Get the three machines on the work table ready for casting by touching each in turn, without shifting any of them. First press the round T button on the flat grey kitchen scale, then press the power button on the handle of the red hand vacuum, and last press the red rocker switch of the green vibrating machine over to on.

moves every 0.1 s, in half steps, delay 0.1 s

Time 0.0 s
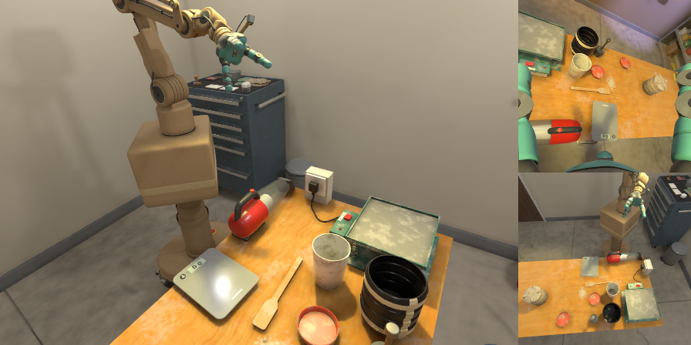C531 R488540467546550426418493444133t500420620i570540620m430540620e378489568

hold
Rt500506503i497498501m503498501
Rt500524508i486492506m514492506
Rt500549506i472484508m528484508
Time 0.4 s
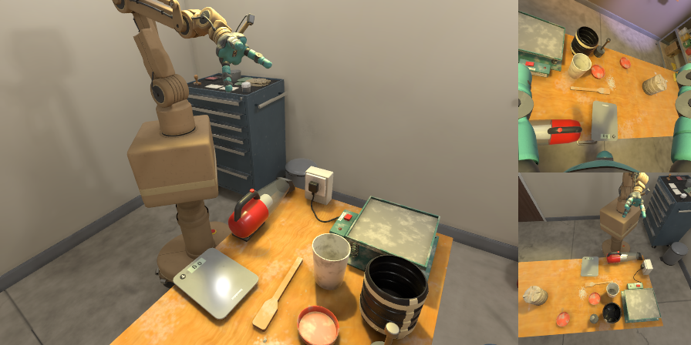C531 R488540467546550426418493444130t500426623i566538621m434538621e378489568

Rt500567494i464479506m536479506
Rt500565481
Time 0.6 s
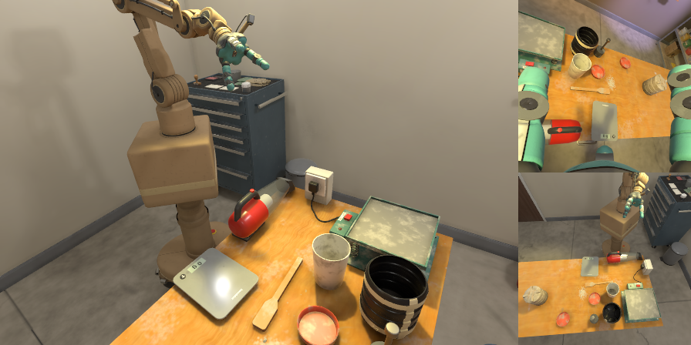C531 R488540467546550426418493444079t500463627i549528627m451528627e378489568

hold
Rt500518490
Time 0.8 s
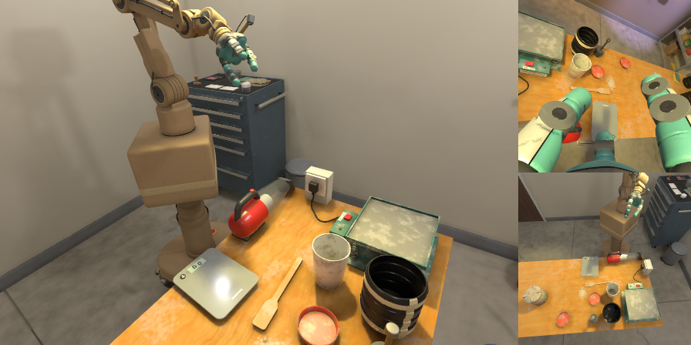C531 R488540467546550426418493444033t500498614i534520628m466520628e378489568

Rt500505496i493496498m507496498
Rt500499501i490494492m510494492
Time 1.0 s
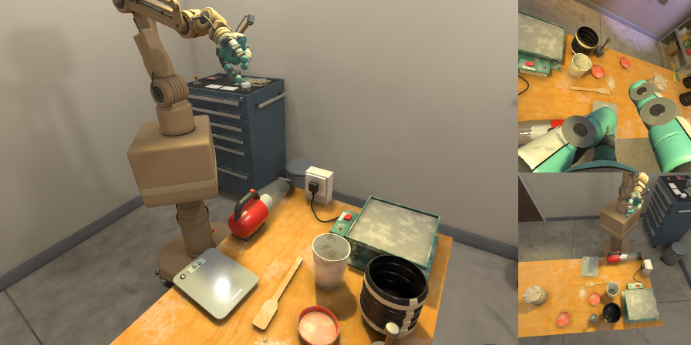C531 R488540467546550426418493444029t500503611i531518627m469518627e378489568

Rt500497503i497498483m503498483
Rt500495504i501500474m499500474
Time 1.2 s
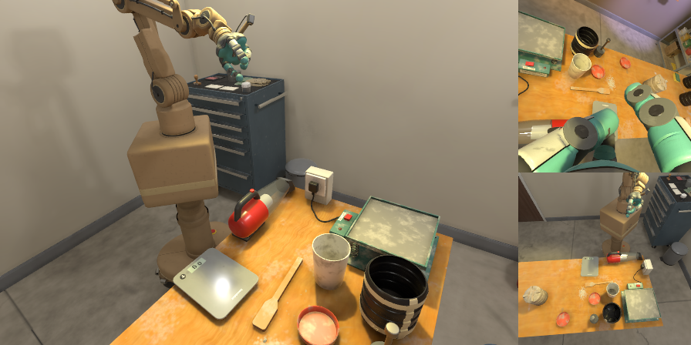C531 R488540467546550426418493444018t500502611i524514624m476514624e378489568

Rt500495503i508504476m492504476
Rt500497502
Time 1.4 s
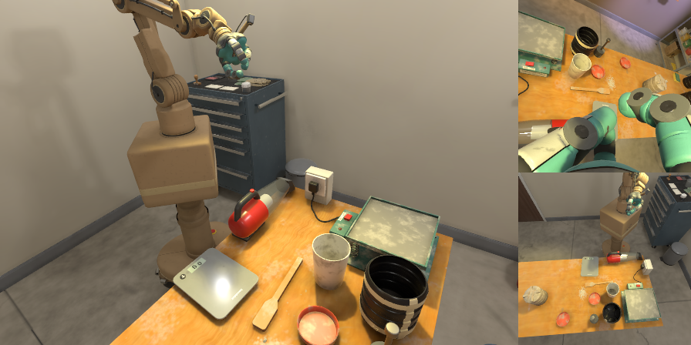C531 R488540467546550426418493444015t500499614i523513608m477513608e378489568

hold
Ri503502497m497502497
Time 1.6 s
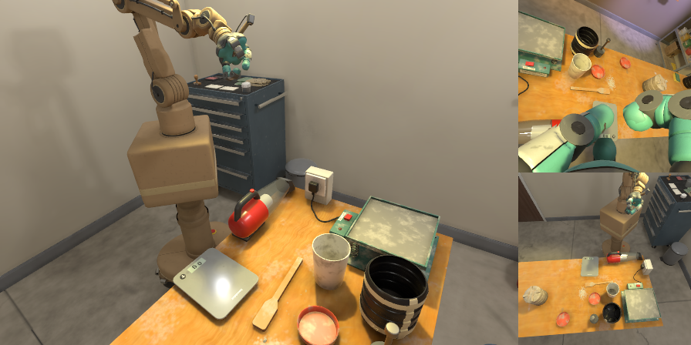C531 R488540467546550426418493444025t500497615i529517597m471517597e378489568

hold
R500506511499500503500
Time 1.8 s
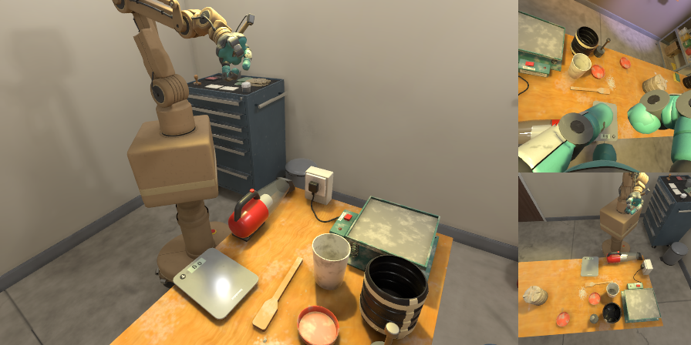C531 R488540467546550426418493444027t500497615i530517596m470517596e378489568

R500516530496502506500
R498528549493502511500
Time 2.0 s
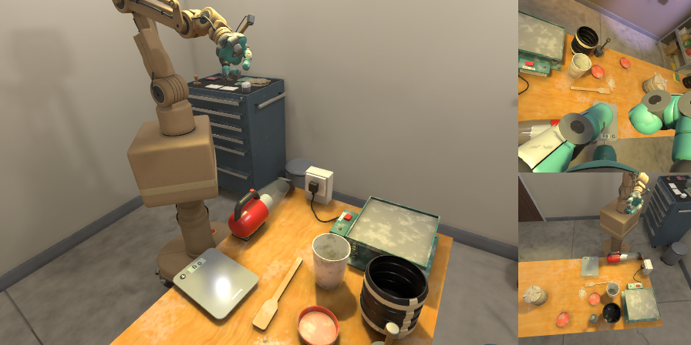C531 R488541469545550426418490444028t500497615i530517596m470517596e376489568

R495538563493502515500
R491546571491502518500
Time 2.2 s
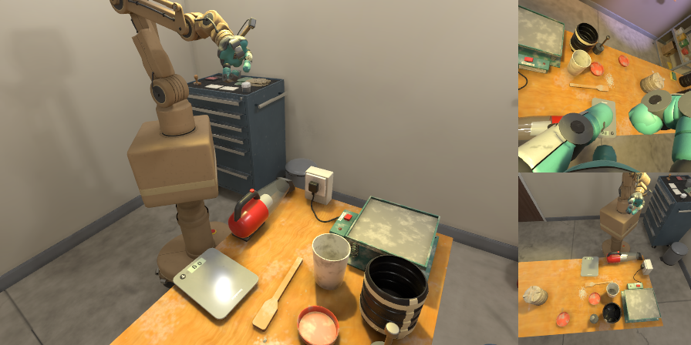C531 R488545476542550424418484445028t500497615i530517596m470517596e373489566

R488552576490502518500
R488560574488500521500
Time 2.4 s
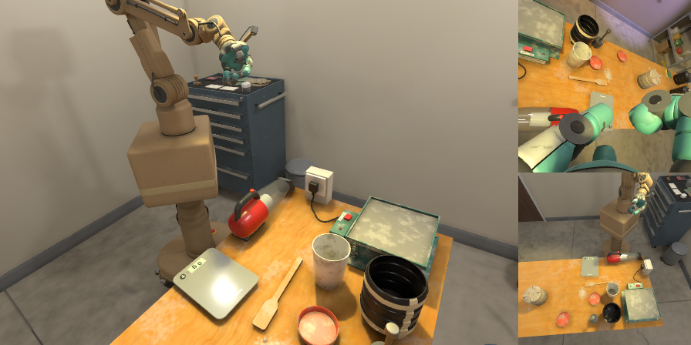C531 R487549481539549422418479446028t500497615i530517596m470517596e371490563

R486568569490500525500
R486574556492500526500
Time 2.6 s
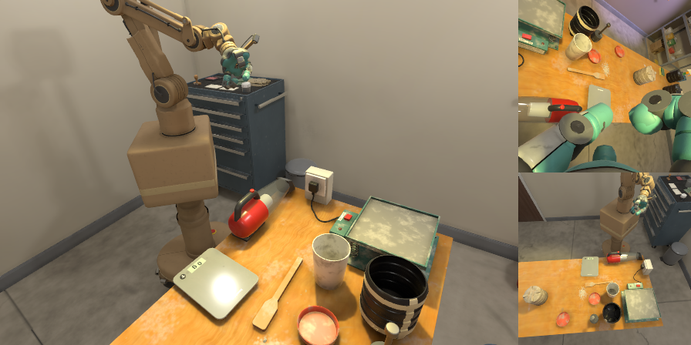C531 R485555489535548420420470447028t500497615i530517596m470517596e372489558

R485578541497498527500
R483582519498496526500
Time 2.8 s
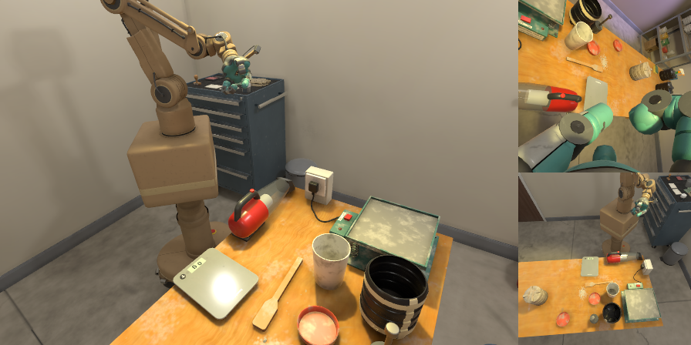C531 R484563495531549418424462448028t500497615i530517596m470517596e377487555

R479584501501494527500
R476584481507490527500
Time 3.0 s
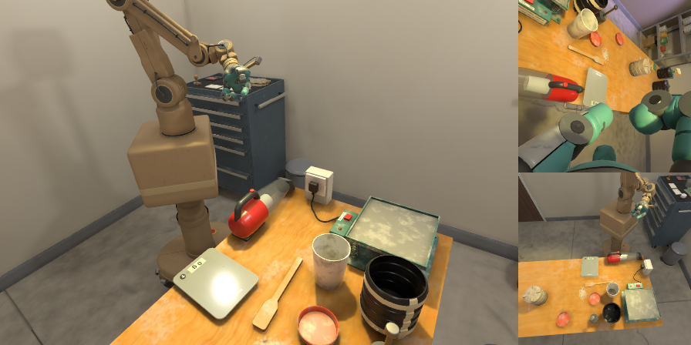C531 R482572496528551418428454447028t500497615i530517596m470517596e385485554

R472582463512486528500
R466576444515484524500
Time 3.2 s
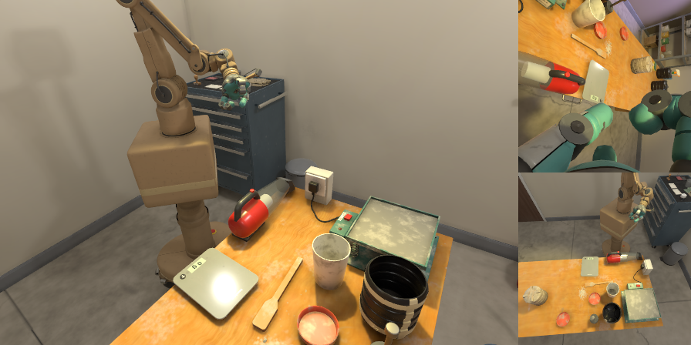C531 R479581493526556421435449443028t500497615i530517596m470517596e393484553

R462572433517482524500
R458568423519482523500
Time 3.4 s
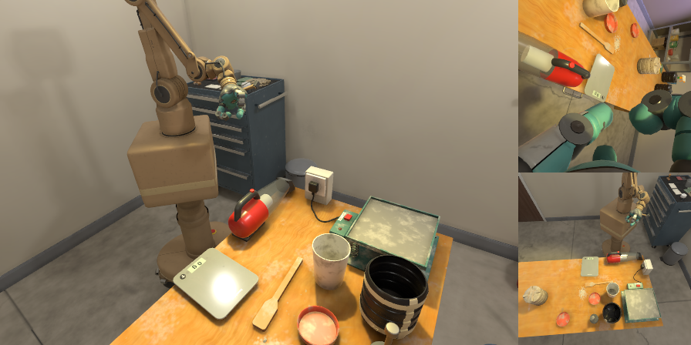C531 R475591485525563427446447435028t500497615i530517596m470517596e399483552

R456564418521480522500
R457560413521480522500
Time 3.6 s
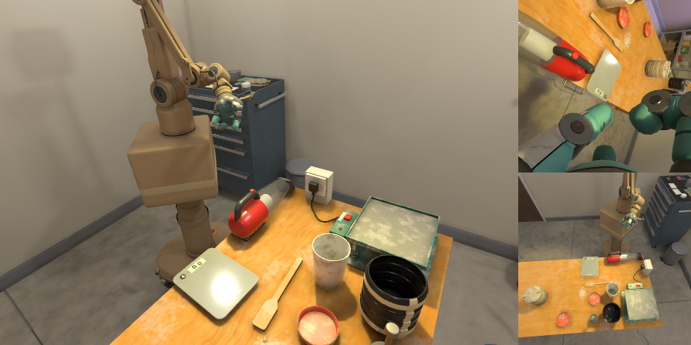C531 R470598477525570433455448428028t500497615i530517596m470517596e406483548

R454556410519480523500
R453554408517480524500
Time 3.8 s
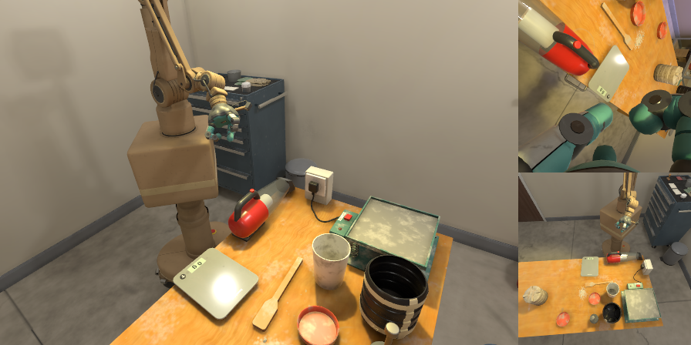C531 R465604468524576440464450421028t500497615i530517596m470517596e412484541

R453552408516482522500
R453552408515482520500
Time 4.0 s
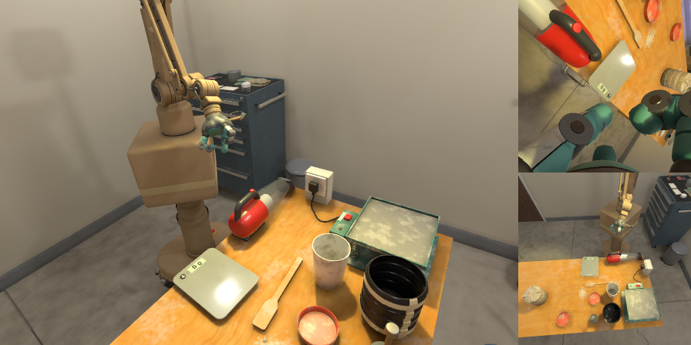C531 R460609458522581446474452416028t500497615i530517596m470517596e416486532

R453552408515482520500
R455552408515482518500
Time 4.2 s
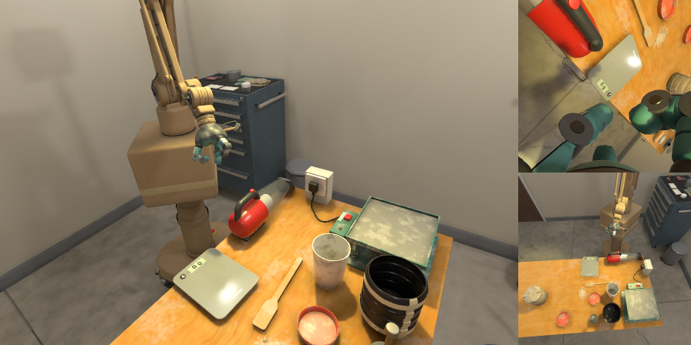C531 R455615449520586452482455412028t500497615i530517596m470517596e418490522

R455554408512482517500
R456558410512484515500
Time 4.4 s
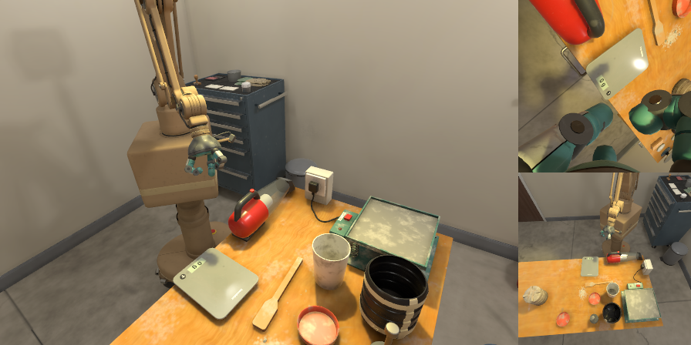C531 R451621439518589458491459409028t500497615i530517596m470517596e419494512

R456560411509484514500
R456560411507486513500
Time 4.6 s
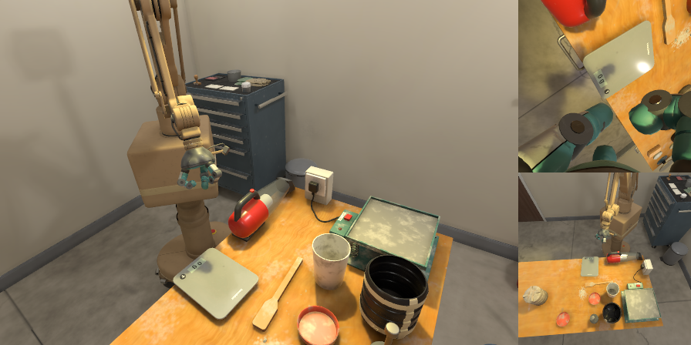C531 R446627430516591462498462408028t500497615i530517596m470517596e419499502

R459562413506488511500
R462568416504490511500
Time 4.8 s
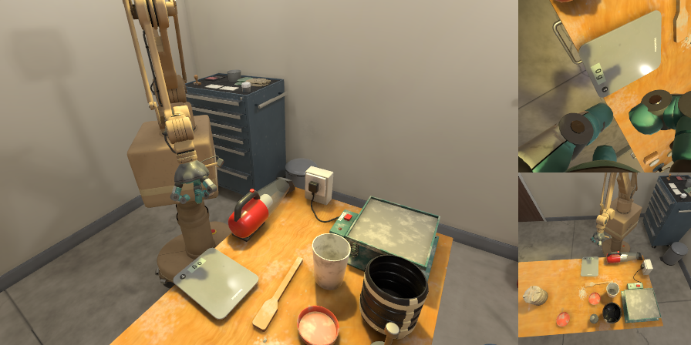C531 R442634421514592465504464407028t500497615i530517596m470517596e419505494

R465572417502490512500
R466572421500492511500
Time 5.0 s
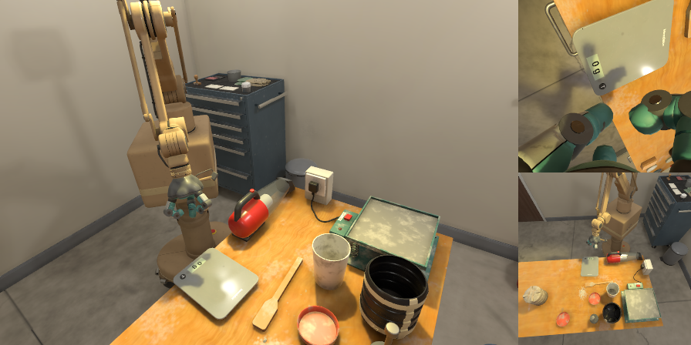C531 R438641412512593466509465407028t500497615i530517596m470517596e418513485

R469570424499494509500
R472568433498496507500
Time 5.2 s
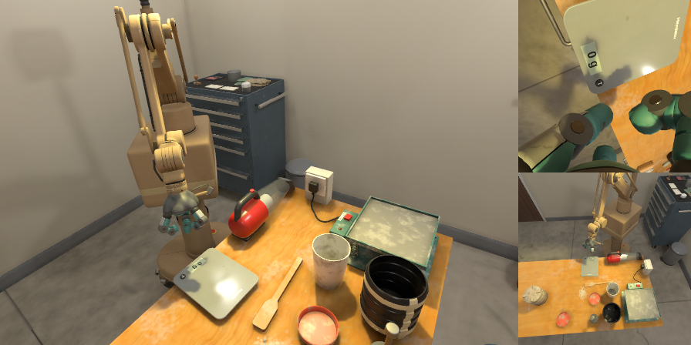C531 R434649404510594466512465407028t500497615i530517596m470517596e417521479

R478564442498496507500
R482554455498496507500
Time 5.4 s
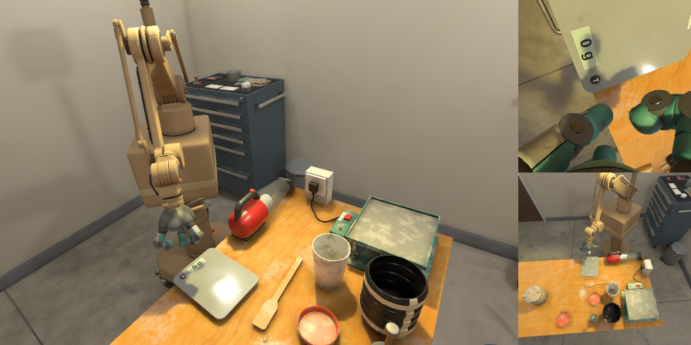C531 R432654399508594466514465407028t500497615i530517596m470517596e417528474

R489544468
R493528481
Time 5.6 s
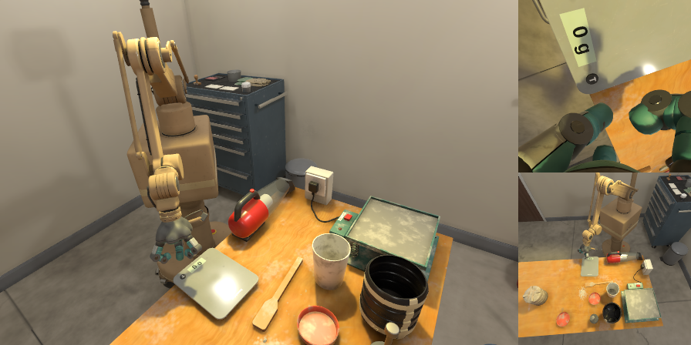C531 R430661394507594466516465408028t500497615i530517596m470517596e416533471

R497512492
hold
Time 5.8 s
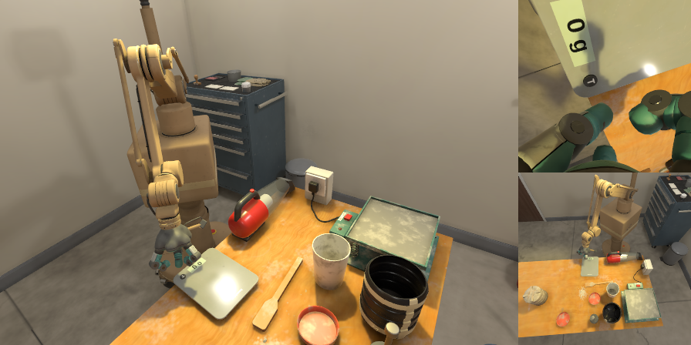C531 R430663393507594466516465408028t500497615i530517596m470517596e416535470

hold
hold
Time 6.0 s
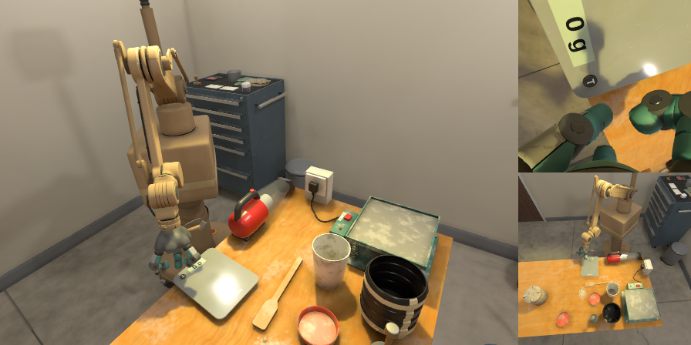C531 R430663393507594466516465408028t500497615i530517596m470517596e416535470

R500500500
R501510502
R503522503499500503500
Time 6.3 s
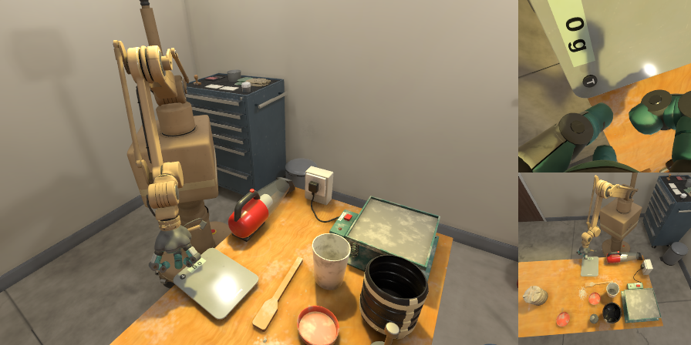C531 R430663393507594466516465408028t500497615i530517596m470517596e416535470

R505530502
R503532501
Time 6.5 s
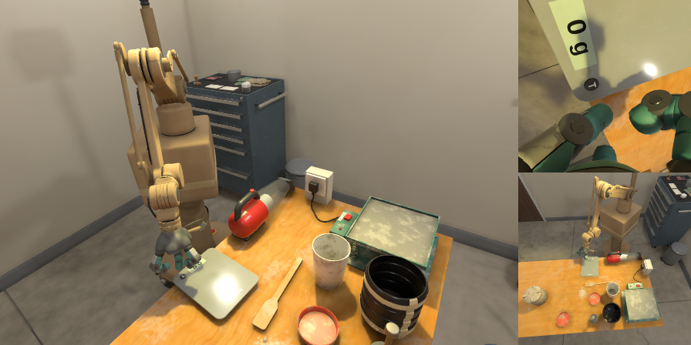C531 R431667393506594465516465408028t500497615i530517596m470517596e417538469

R501530502
R500526500
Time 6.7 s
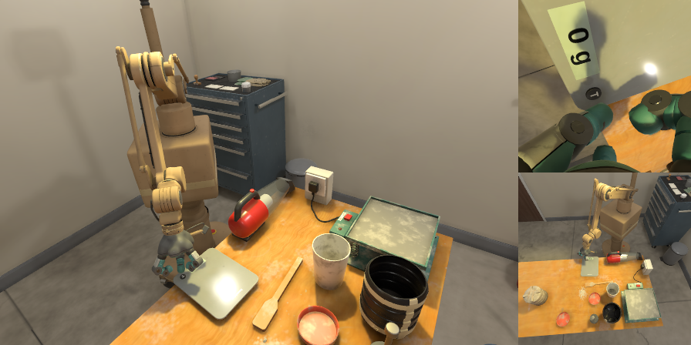C531 R431669393506593465516465408028t500497615i530517596m470517596e418541467

R500522500
R500520500
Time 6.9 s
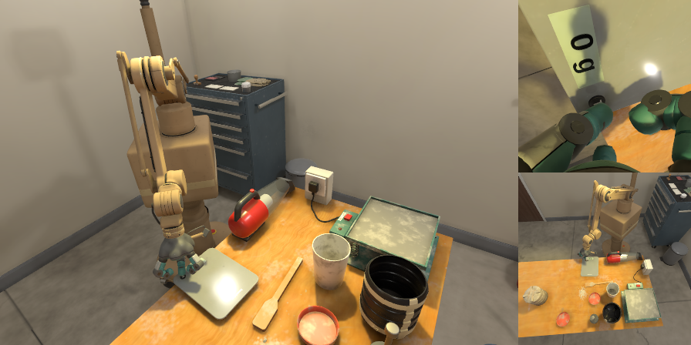C531 R431672393506593465516465408028t500497615i530517596m470517596e418543467

Rt500501500
R500506500
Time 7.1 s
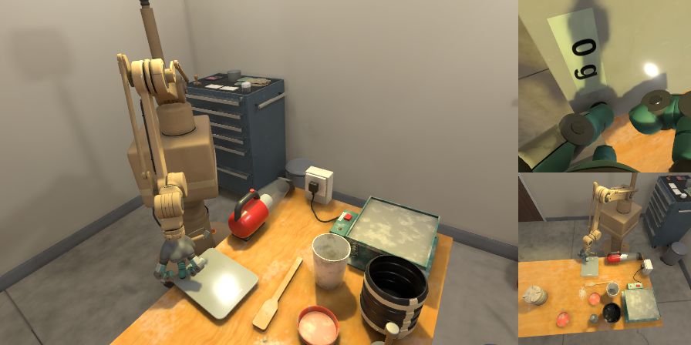C531 R431673393506593465516464408026t500500613i530517596m470517596e418544466

hold
Rt500496503
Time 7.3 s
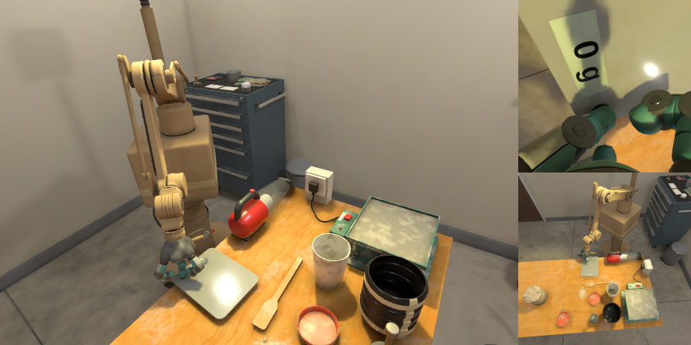C531 R431674394506593465516465408027t500501612i530517596m470517596e418544466

R502498499500498500500
R506480504500496500500
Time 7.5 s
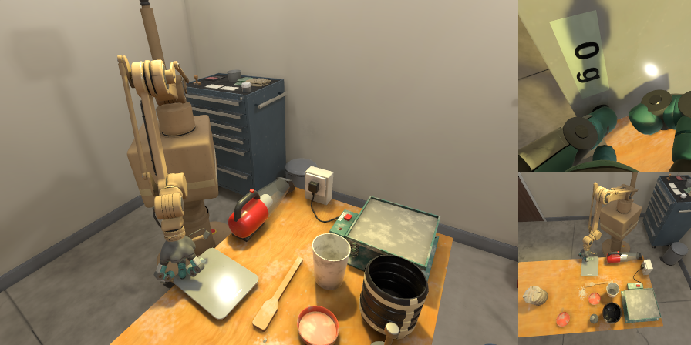C531 R431673394506593465517464408026t500501613i530517596m470517596e418544466

R513460512502494499500t500494504
R528438531502492499500
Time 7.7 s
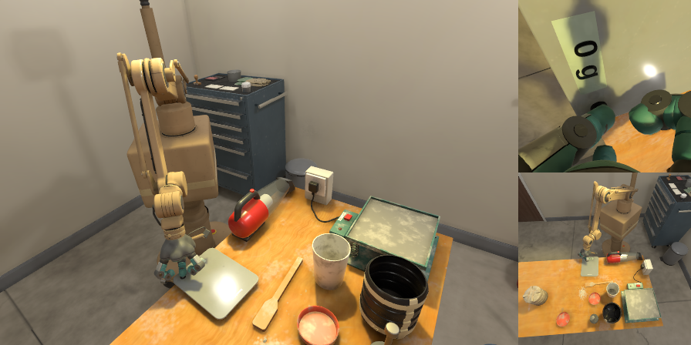C531 R432668395507594466519465408028t500497615i530517596m470517596e418540468

R540428548500488500500t500499501
R551426561501484502500t500501500
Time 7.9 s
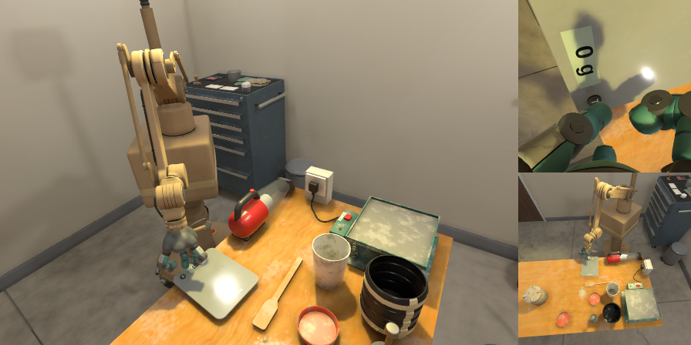C531 R437660401508594466524465409029t500496616i530517596m470517596e420533472

R557428565501484502500
R560432570502482499500
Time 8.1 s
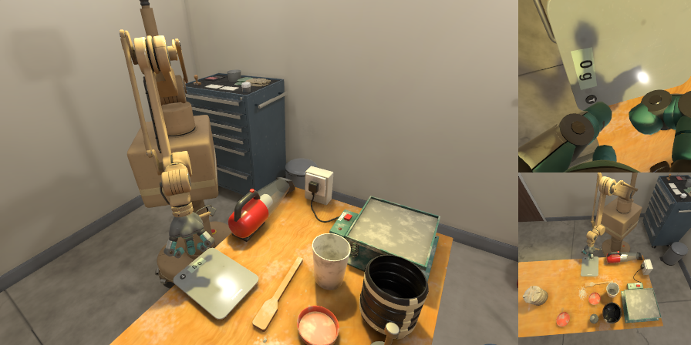C531 R443653407509594467529466411028t500497616i530517596m470517596e422525477

R564436573502482499500
R564440573502482499500
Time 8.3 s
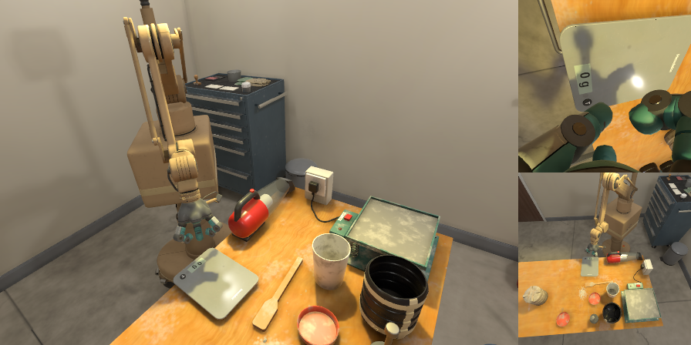C531 R448648413511594468534466412028t500497615i530517596m470517596e425518483

R566442574500482500500
R567444576500482500500
